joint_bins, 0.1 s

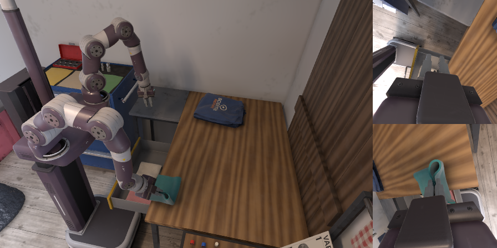R joints 5 49 34 98 -46 -36 55, 473 -133 919, 45 38 -81, -13 -87 -48, 7. L joints 47 12 45 113 112 -2 -60, 259 417 1011, 8 14 -99, 98 16 10, 20. Torso joints 856. Base. Camera 691 -748 1865, -12 76 -64, 98 19 3

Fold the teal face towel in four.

113 122 132 127 156 139 112 20 128 128 128 128 128 128 128 54 128 128 128 128
